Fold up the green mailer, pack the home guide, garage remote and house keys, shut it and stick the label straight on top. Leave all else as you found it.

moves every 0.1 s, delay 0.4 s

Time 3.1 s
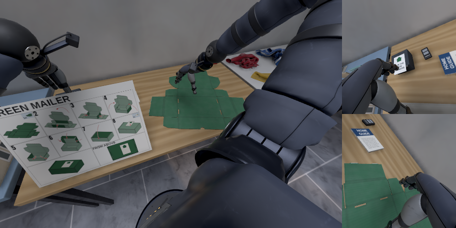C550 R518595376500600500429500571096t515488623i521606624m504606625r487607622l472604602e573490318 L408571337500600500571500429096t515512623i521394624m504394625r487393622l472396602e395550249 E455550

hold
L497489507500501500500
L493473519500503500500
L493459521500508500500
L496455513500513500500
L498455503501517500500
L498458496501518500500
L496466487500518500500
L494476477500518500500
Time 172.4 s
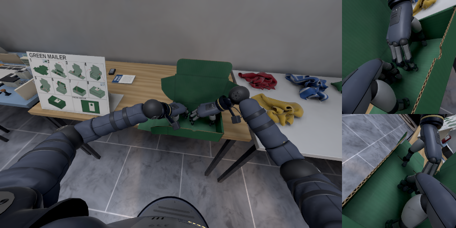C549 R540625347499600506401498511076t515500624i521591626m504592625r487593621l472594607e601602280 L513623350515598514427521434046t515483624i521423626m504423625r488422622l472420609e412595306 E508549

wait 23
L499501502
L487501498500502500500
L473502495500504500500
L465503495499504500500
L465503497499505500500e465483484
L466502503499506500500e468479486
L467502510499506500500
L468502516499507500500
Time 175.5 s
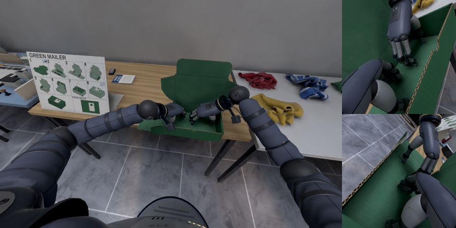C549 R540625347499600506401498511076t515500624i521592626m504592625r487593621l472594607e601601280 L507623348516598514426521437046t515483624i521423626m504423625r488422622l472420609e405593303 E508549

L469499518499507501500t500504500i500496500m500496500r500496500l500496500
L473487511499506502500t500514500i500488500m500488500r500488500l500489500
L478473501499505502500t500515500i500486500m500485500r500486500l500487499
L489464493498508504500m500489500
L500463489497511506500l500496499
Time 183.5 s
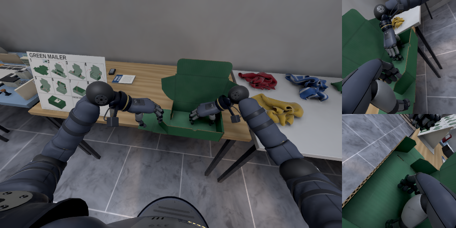C549 R540625347500600506401499511076t514501624i521592625m504592625r487593621l473593608e601601280 L480602330513599506408515464050t515486625i521421625m504421625r487420622l473418609e398605285 E508549

L501501503
hold
L501502502t500498500i500501500m500501500r500502500l500501500
L504515499500499499500t500496499r500503500l500503500
L507533494501497497500t500499500r500501500l499500500e501518469
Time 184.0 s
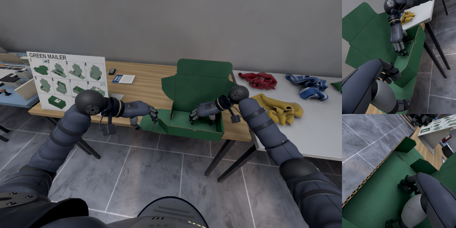C549 R540625347500600507401499511076t515501624i521593626m504592625r487593621l473593608e601601280 L476603328515598509414518453050t515486625i521421625m504421625r487420622l473418609e394606278 E508549

L508544491502496496500t500496500i500502500m500501500r500502500l500502500e502522456
L508545490502495496500t500500501i500501500r500501500l500500499
Ri500501499 L507532501501493498500t500496500i500502500m500501500l500501500
Rt505504501 L505513515500489500500t500501500m500501500
Rm501500499 L505501523499486502500
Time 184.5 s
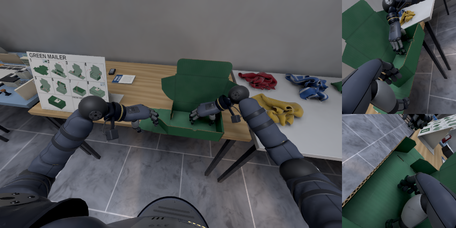C549 R540625347500600506401499511076t515501624i521593626m504592626r487593621l473593608e601601280 L477609326517598510415520451046t515483624i521422625m504422625r487422622l473420609e394609273 E508549

L509498521498486502500
L512497517498485502500
L512498514498485502500
Ri500500501m499500501 L514498510498485502500
L515498508498485502500
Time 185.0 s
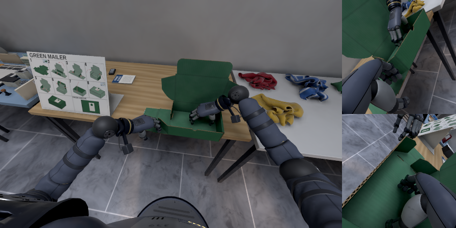C549 R540625347500600506401499511077t515501624i521593625m504592625r487593621l473593608e601601280 L480621329518597514425523438044t515482625i521424625m504423625r487423622l472421609e400617263 E508549

L517499505498487502500
Rt505505501 L518500503497489502500
L519500501497490502500i501499500
L520500501496490502500
L523502501495489503500i501498501
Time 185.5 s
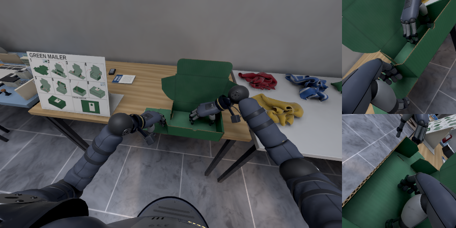C549 R540625347500600506401499511076t515501624i521593625m504592625r487593621l473593608e601601280 L486619334511598515444518419044t515483625i521424625m504423625r487423622l472421609e414623271 E508549

L526503501493488503500e537500517
L527503501494488502500e530496520
Ri500500499 L525502501496489502500t500498500i500502500m500501500r500502500l500501500e521492521
L520502501496493502500t500490500m500510500r500510500l500509500e515492518
L517503501495498501500t500488500m500512500r500512500l500511500e512492515
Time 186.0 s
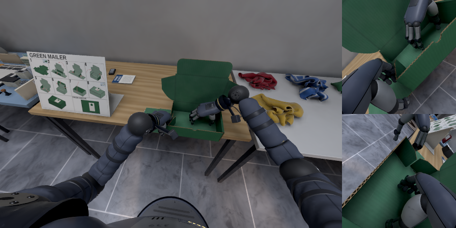C549 R540625347500600506401499511076t515501624i521593626m504592625r487593621l473593608e601601280 L496619334505599510461511409044t515483625i521424625m504423625r487423622l472421609e431626278 E508549

Ri500499500 L513503501496500501500t500488500m500512500r500512500l500511500e507494512
L509502501t500500499i500503500m500498500r500502500l500503500e503495509
L505501501t500499499i500506499m500496500e498495507
Rt506506501i500499501 L502501500t501495498i500507499m500497500e495495506
L501501499i500506499m500500499e494496505
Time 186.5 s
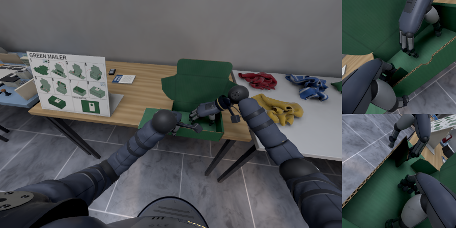C549 R540625347500600507401500511076t515501624i521593625m504592625r487593621l473593608e601601280 L507620333501600502476502403033t515475625i521424626m504431625r487431622l472428609e442622287 E508549

Rm501500500 L500501499t501493498i500505499m500501499e493496505
L500501499499500500500t500499499i500502499e493496505
L500501500t500499500i500503500m500503500r500504500l500503500e494496505
L500501501e496497504
Rm499500500 Lt500498500i500504500
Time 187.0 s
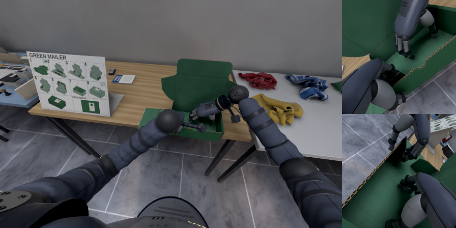C549 R540625347500600507401499511076t515501624i521593625m504592625r487593621l473593608e601601280 L509620332500600501476501403023t516469623i521430625m504431625r487433622l472431609e441620291 E508549

Ri500498500 Lt500497499i500504499
Lt500495499i500504499m500501500
Lt500494499i500504499m500502500
Lt500500501i500501500m501500500
R501502502500500500500 Lt500499500i500503500m500502500r500502500l501503500
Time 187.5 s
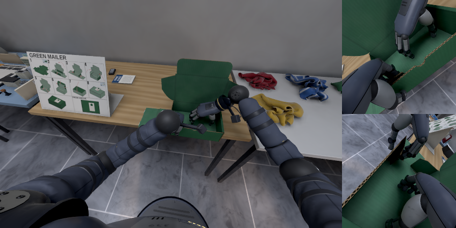C549 R540625347500600506401499511076t515501624i521593625m505592625r487593621l473593608e601601280 L509619331500600500476500403018t516466623i521432625m504435624r487436622l472434609e439618293 E508549

Lt500498500m500502500r500503500l500504500
Rt502502500 Lt500497499
Rt497498499 Lt500496499m500502500r500502500l500502500
Rt496497499 Lt500495499i500502500m500502500r500502500l500502500
Rt496497499 Lt500497500m500501500
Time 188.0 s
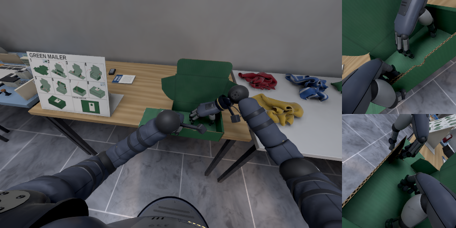C549 R540625347501600506401501510074t518503625i521593625m504593625r487593621l473593608e600601281 L509620331500600500476500403014t516464623i521435625m504436624r487437622l472434609e439618293 E508549

Rt496497500 Lt500497499m500501500
Rt497497500 Lt500496499i500503499m500501500r500502500l500501500
Rt497497500i500501500 Lm500502500l500501500
R501510498499500501500 Lt500496499i499503499
R502517497499500503500 Lt500496499
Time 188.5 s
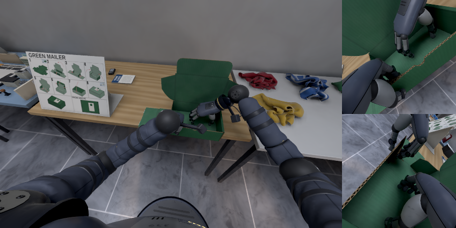C549 R540625347500600507401500511073t517504624i521591625m504592625r487593621l473593608e600601280 L509620331500600500476500403010t516463623i521437625m504439624r487441622l472439609e439618293 E508549

R503519497t500499500 Lt500496499i500503500m500501500l500501500
R505519499498500502500 L501502502i500505499r500501500
Rt504501501 Lt500497499m500502499
Rt505501501i501500500 Lt500498500l501501500
Rt506501501 Lt499499500i500504499
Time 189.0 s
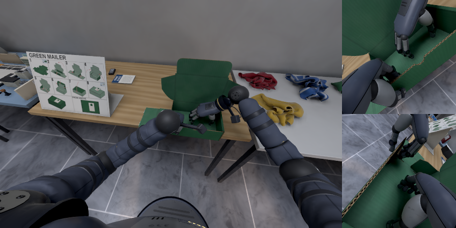C549 R540625347499600507401498511077t512500624i521592625m504592625r487593621l473593608e601602280 L509620331500600500476500403007t516461622i521437625m504441625r487443622l472440609e439618293 E508549

Lm500501500
Rt507501501 Li500503499
Rt507501501i500499500 Lt499500500
Rt508501501 Lt499502500i500502499m500500501
Li500502500
Rt509501501i500498501 Lt500502501i500501500
Rt509501501 Lt500502501m500500499
Rt510501501 Lt500504501i500503500m500499499r500495500l500495500
hold
Rt510501501i499497500 Li500504500r500496500
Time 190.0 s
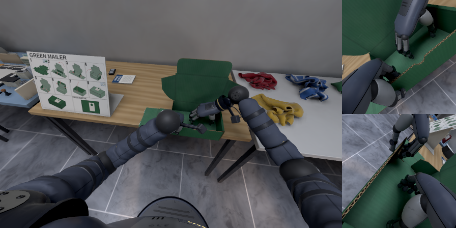C549 R540625347500600507401499511077t512501624i521593625m504592625r487593621l473593608e601601280 L509620331500600500476500403009t515463623i521437625m504440626r487444622l473442609e439618293 E508549

Rt511502501
R501502502500500500500 Li499504499
Rt512502500
Rt503501500 Li499504498
Rt496500499 Li500503499
Rt495499500
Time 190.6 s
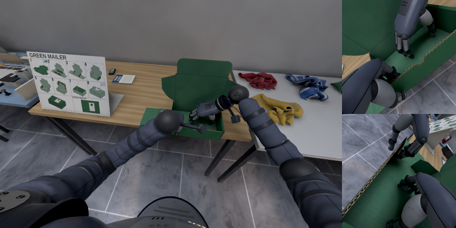C549 R540625347500600507401499510077t513501624i521593625m504592625r487593621l473593608e601601280 L509620331500600500476500403013t515466624i521438626m504440625r487439622l473437609e439618293 E508549

Rt494500500 Li500502500
Rt493500500 Li500501500
Rt493500500i500501500
R502507500499500501500t493500500
R503515498498500502500t495500500 Li501500500
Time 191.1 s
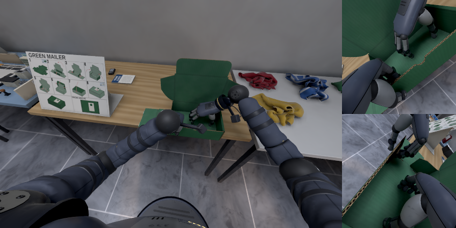C549 R540625347500600507401499510075t520501624i520591626m504592625r487593621l473593608e600601280 L509620331500600500476500403011t515466624i521441625m504439625r487439622l473437609e439618293 E508549

R504519497498500502500i501501500
Rt497501500
hold
hold
Rt499500500 Li499502499
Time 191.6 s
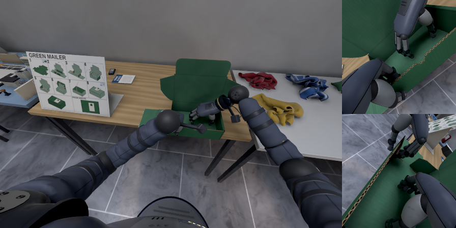C549 R540625347499600506401499511076t514501624i520591626m504592625r487593621l473593608e601601280 L509620331500600500476500403011t515466624i521440625m504439625r487439622l473437609e439618293 E508549

Rt500501500
Rt501500500
Lt500502500i500500499m500499500r500499500l500499500
L500501502t500510500i500491499m500490500r500490500l500491500
Rt502500501i501499500 L497501503t500518500i499482499m500485500r500484500l499485500
L493501505t500518500i499477499m500485500l499484500
L488501506i499480498m500488500r500489500l500489499
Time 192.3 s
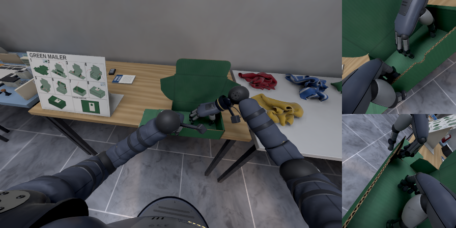C549 R540625347500600506401499511076t513501624i521593625m504592625r487593621l473593608e601601280 L509620331500600500476500403012t515466624i521439625m504439625r487439622l473437609e439618293 E508549

Rt502500501i501499500 L482502507i500493500l501494499
Rt503500501 L478502509i501502501
L475501510i501506502l500499500
L472501509i501505501
Rt503500500 L471500509502504499500
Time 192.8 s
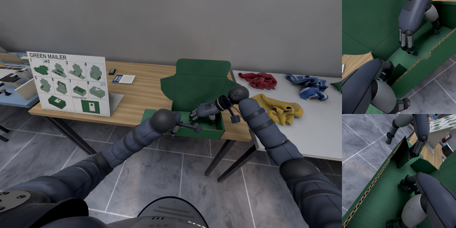C549 R540625347500600506401499511076t513501624i521593625m504592625r487593621l473593608e601601280 L504620332500600500476500403053t515486624i520414623m504421625r487422622l472419609e436618293 E508549

Rt504500500 L472498508505510498500
L473496506506514498500
Ri501498501m501501501 L473496504506515497500
L474496501506515497500
Rt504500501 L475496499506515496500
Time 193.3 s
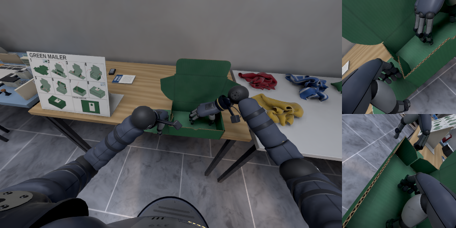C549 R540625347500600506401500511076t514501624i521593625m504592625r487593621l473593608e601601280 L490619336501600503472503404052t515487624i521420625m504419625r487420622l472417609e422617289 E508549

Rt504500501 L476497497505516496500
Rm500501500 L477498495505516496500e454470470
L478498494505516496500
R504519499t505500500 L478498492504516496500
L478498492503516495500
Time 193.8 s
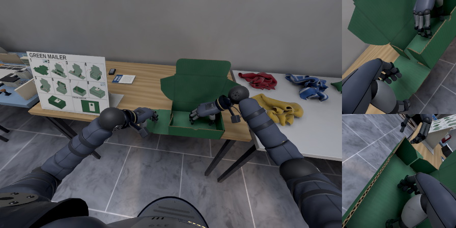C549 R540625347500600507401499511076t514501624i522593626m504592626r487593621l473593608e601601280 L476616336510599513447516417052t515487624i521420625m504419625r487420622l472418609e398610277 E508549

Ri500498500 L478498492503516495500
L478498492504516496500
L479499493504515496500e481453483
Rm499501500 L485499496503511496500e491474487
Le497491494
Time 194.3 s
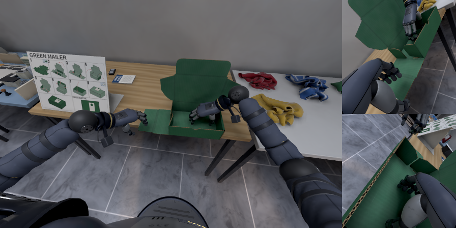C549 R540625348500600507401499511076t514501624i522593626m504592626r487593621l473593608e601601280 L463614331522596517426527438052t515487624i521420625m504419625r487420622l472418609e376590261 E508549

hold
Ri500498500 L502501502
Rt506500501
hold
hold
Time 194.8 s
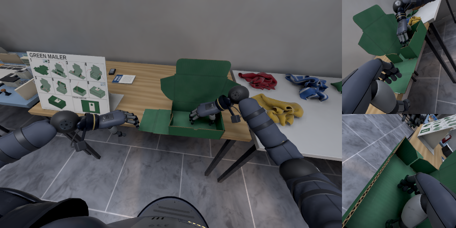C549 R540625348500600507401499511076t514501624i521592625m504592625r487593621l473593608e601601280 L456613328530594517418535454052t515487624i521420625m504419625r487420622l472418609e367571253 E508549

Rt506501501 L494506502500507498500
Rm500501500 L486510502502514495500
Ri499498500 L482513502503517492500
L484517501503516491500
L489530498503510490500
L493544495503504490500e521539480
L497552492503499490500e524538475
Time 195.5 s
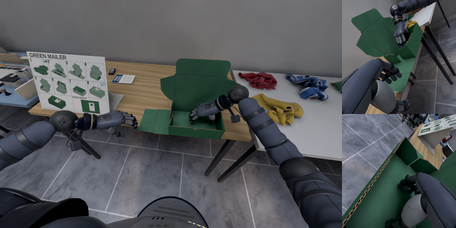C549 R540625347500600507401499511076t515501625i521593625m504593625r487593621l473593608e601601280 L453615327535592515415538463052t515487624i521420625m504419625r487420622l472418609e368577250 E508549

Rt507500501i500498501m501500500 L501553493503496490500e527536475
L510549498503495491500
L521540507502495493500
L533524519501497495500
Rt507500500 L537507526501499497500
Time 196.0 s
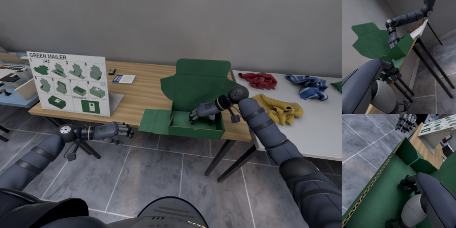C549 R540625347500600507401500510076t514501625i521592625m504593625r487593621l473593608e601601280 L447632325554583515420556478052t515487624i521420625m504419625r487420622l472418609e379598241 E508549

L522488520501501499500
L503474509500502500500
Rt507500499 L494467504500503501500e481484508
L495468504500505503500e481482513
L497474507503510504500e487486520
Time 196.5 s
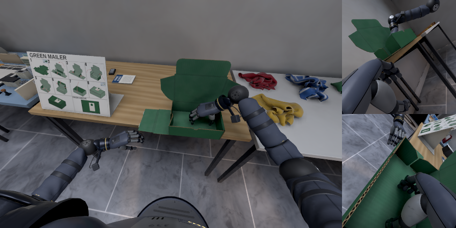C549 R540625347500600507401499510076t515501625i521592626m505593625r487593621l473593608e601601280 L460648330563574522430567476052t515487624i521420625m504419625r487420622l472418609e394615242 E508549

Rm499500500 L500480509507513505500t500502500i500498500m500498500r500497500l500497500
Ri499498500 L502484510508515505500m500497500
Rt507500501i499497500 L502486510508515506500l500498500
L502487510508515506500m500497501
L504486511507514506500m499497501
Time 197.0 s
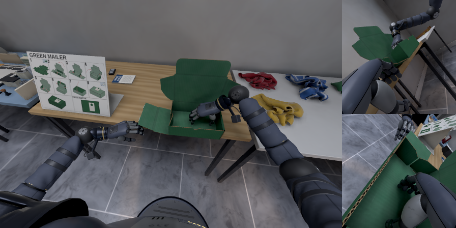C549 R540625348499600507401499510076t515501624i521593626m505593625r487593621l473593608e601601280 L459633332563576518426565484052t515487624i521420625m504420625r487420622l472418609e387608249 E508549

L508483515503511507500
L512478518498506508500t500499500m499500500r500502500l500503500
L515475516493501509500t500494500i500503500m500502499
Rt507501501 L518473512490497510500t501487499i500507500m500504499l500502500
L522473511490496511500t501480497i499511499m500506499
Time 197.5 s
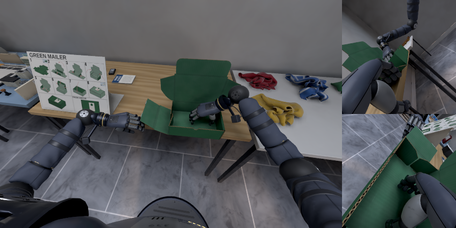C549 R540625347500600506401499510076t515501624i521592625m504593625r487593621l473593608e601601280 L459625336559580513419557515056t515489624i521418625m505417626r487417622l472415609e387605264 E508549

Ri500498500 L525474512492496512500t500503500i500499500m500501500
L528477513494498512500
L530480513496499511500
L531482513499501509500m500498500
L532485512500502508500m500498500
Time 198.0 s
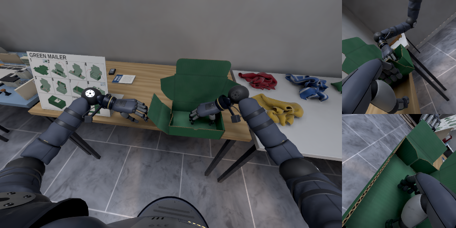C549 R540625348500600507401499510076t515501624i521592625m504593625r487593621l473593608e601601280 L466612342544590502411544512040t516477623i521424625m504421625r487419622l472418609e390599281 E508549

Rm501499500 L534489510500502506500
L536492507500501504500
L537495504501500504500
Rt507502501 L535497502501500505500
L523499501m499498501
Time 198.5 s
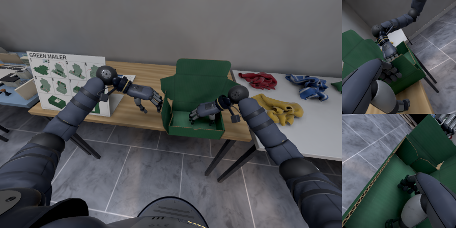C549 R540625347500600507401499510076t515501624i521592625m504593625r487593621l473593608e601601280 L481601348527596497404527509051t515486624i521420625m504420625r487419622l472418609e400593299 E508549

L510501502
Ri500498501 Lm500496501
hold
L504503502500499502500t500496500i500504500m500503500r500504500l500505500
Rm499500500 L513507502500500506500t500488500i500512500m500512500r500512500l500513500
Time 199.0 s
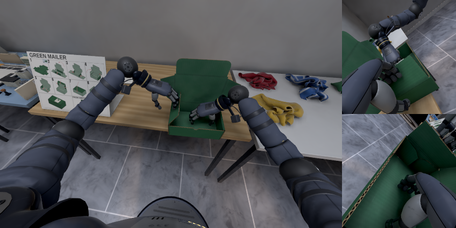C549 R540625347500600507401499510076t515501625i521592625m505592625r487593621l473593608e601601280 L496598349519598498402519511051t515486624i521420625m504421625r487419622l472417609e412590309 E508549

L521513502501500510500i500512500r500512500l500513500
L518522502501500510500t500489500i500512500m500513500r500513500l500512500
L508529502500500506500t500491500i500504500m500506500r500506500l500505500
L501533502t500498500i500503500m500505499r500506500l500504500
Ri500498500 L499534503t500497500i500503500m500502500
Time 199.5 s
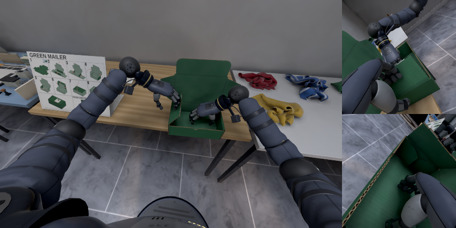C549 R540625348500600507401499510076t515501625i521592626m504592625r487593621l473593608e601601280 L498598349516599499402516510044t515483624i521424625m504424626r487423622l472423609e414590310 E508549

L498535503500500505500t500496499i500502500m500502500r500505500l500505500
Rt508501500 L497535504500500508500t501492498i500502499
Ri500498500 L496524508500500507500
L495512512t500494499i500504499m500503499r500503499l501502500
L493508516m500505499
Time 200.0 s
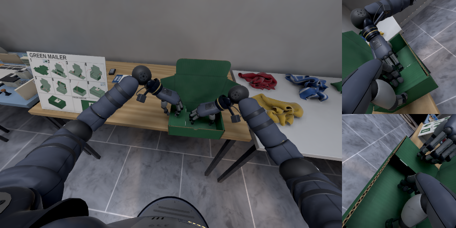C548 R540625348500600507401499510075t515502625i521592626m504592625r487593621l473593608e601601281 L502610349508600500401508511021t515473624i521436625m504437624r487436622l472435609e418593311 E508549

Rt508500500i500497500 L492507518t499494499i499506499m500506498
Rt509499500 L493506515t499493498i499507498
L494505510t499492498i499508498m500507498r501506498
L495504507t500491497
Rt502501501 Lt500490497i499508498m500508497l500501500
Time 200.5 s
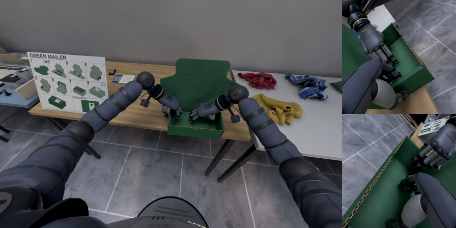C548 R540625348500600507401499510075t514503624i521593625m504592625r487593621l473593608e600601281 L501618352501600500401501512018t516468624i522435625m504435626r487437622l473439609e419594311 E508549

Rt500501501m501500500 L496503506t501489497
Rt499501501 L496502506t501488496i500509497
R503519500499500503500t498501501i501497501 L496502506t501486496i500509497m501508497
Rt497502501m500501501 L496501506
R503519500t496502501 Lt501485495i499510497m500509497
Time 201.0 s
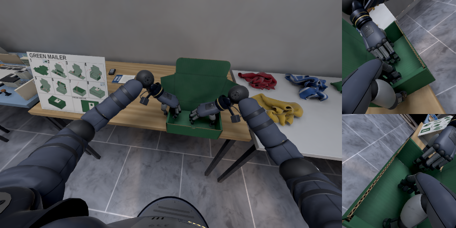C548 R540625347500600506401499511077t521500624i520592625m504592625r487593621l473593608e600601281 L500618354501600500401501512017t515468624i521437625m504436625r488436622l472439609e419593311 E508549

Rt494502501 Lt501484494m500510496r500507497l501502499
Rt493503501i501498500 L497498505t501483494i499511496
Rt493503500 L498494505t502482493i499512496
Rt492503500i501499500 L499491505t502480493i499514496m500512496l500501500
Rt491504500m500501500 L499489505t502479492
Rt490504500i501499500 Lt502477491i500514495m501512495
Rt489504500 Lt503475490i500515494m501513494
Rt488504500i501499501
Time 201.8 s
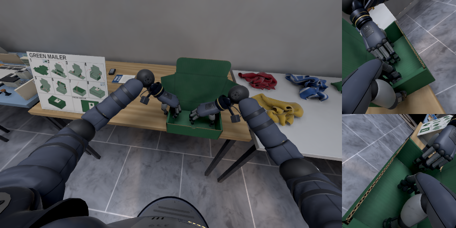C549 R540625347499600506401499512077t520500625i521591625m504592625r487593621l473593608e601601280 L500617353500600500401500512016t515467624i521437625m504436626r487436622l473440609e420592312 E508549

Rt488504499 Lt503473489i499516494m500514494l500502500
Rt487505499i501500501
Rt486505499i502500500 Lt503472488i498516494m501513494
Rm500499500 Lt503471487m501512494l500503499
Rt485505499 Lt503471487i499514495m501512495r501504499
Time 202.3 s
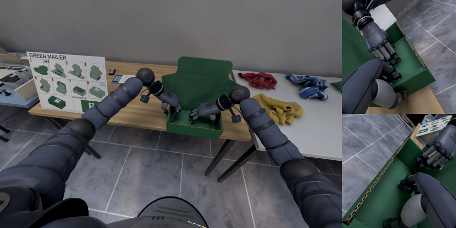C549 R540625347498600506401497512077t519500625i521592625m504593625r487593621l473593608e601602280 L500616353499600500401499511013t515467624i522439625m504438626r487438621l473440609e420592312 E508549

Lt503472487i500513495l501503499
Rt489506499 Lt504470486i500514495m501511496
Rt492505500 L502495501t504468485i499515494m501512495r500503499
Rt495505500 L502495499t504468484
Rt497504501i502500501 L502496499
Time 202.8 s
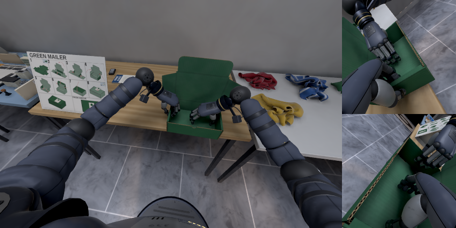C549 R540625347497600506401496512076t513501624i521592625m504593625r487593621l473593608e601602279 L500616354499600500401499511004t515463623i520444624m504443624r488441620l472441609e420592312 E508549

Rt499504501
Rt500503501i501501501
Rt502503501 Lt505466483i501515493m500512494
Rt503502501
Rt504502501
